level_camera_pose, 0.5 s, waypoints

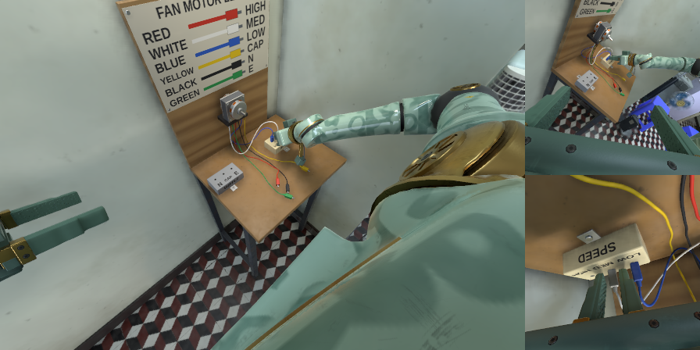R 64 507 562, -34 66 67, -89 0 -46, 19. L -268 272 145, 57 38 73, 81 -38 -44, 110. Base. Camera 557, 0 80 60, 100 0 0
R516627390466566567411500454019 L433568286557538573581462456110 B500500500

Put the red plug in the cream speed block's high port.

R517624386466568565411499455019
